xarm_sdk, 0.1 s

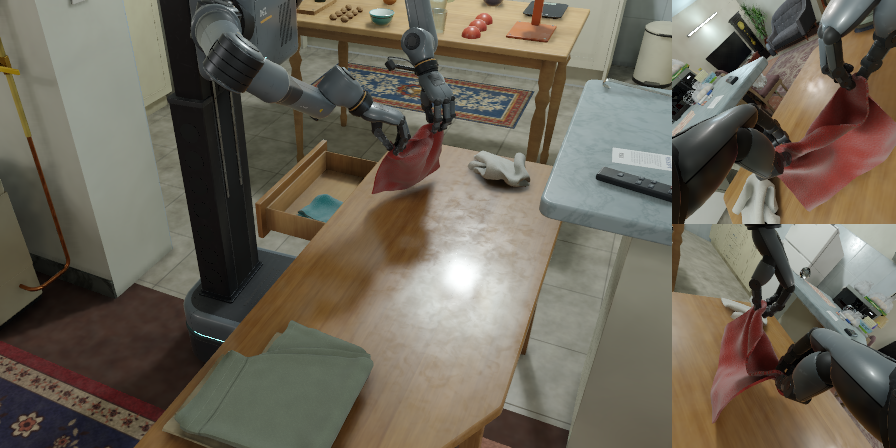R 470 -76 913, 14 6 -99, 89 43 15, 1, tips 18 42 121, 25 60 125, 6 59 125, -13 53 121. L 538 73 914, 5 -3 -100, -78 62 -6, 2, tips 16 -42 121, 25 -61 125, 6 -60 125, -13 -54 121. Base. Camera 883 -1440 1657, -32 76 -57, 93 38 -1
right.set_servo_cartesian([469.7, -75.7, 913.2, 171.1, 0.4, 116.0])
right.set_gripper_position(7)
right.move_thumb(17.6, 42.3, 120.9)
right.move_index(24.6, 59.7, 124.9)
right.move_middle(5.6, 59.4, 125.1)
right.move_ring(-13.1, 52.6, 121.3)
left.set_servo_cartesian([538.3, 73.1, 914.0, -176.6, 0.3, -128.5])
left.set_gripper_position(15)
left.move_thumb(16.0, -42.3, 120.6)
left.move_index(24.8, -61.2, 124.9)
left.move_middle(5.6, -60.0, 124.7)
left.move_ring(-13.2, -53.9, 121.3)
base.move(0.0, 0.0, 0.0)

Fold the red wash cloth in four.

right.set_servo_cartesian([480.0, -103.2, 929.4, 171.3, 0.8, 116.5])
right.set_gripper_position(0)
right.move_thumb(20.9, 66.7, 108.6)
right.move_index(22.7, 41.0, 116.8)
right.move_middle(5.6, 48.5, 119.8)
right.move_ring(-13.1, 52.5, 121.3)
left.set_servo_cartesian([533.2, 56.4, 929.4, -176.1, 1.4, -126.0])
left.set_gripper_position(0)
left.move_thumb(20.6, -65.2, 109.5)
left.move_index(22.8, -40.8, 116.6)
left.move_middle(5.6, -50.2, 120.2)
left.move_ring(-13.4, -54.5, 121.3)
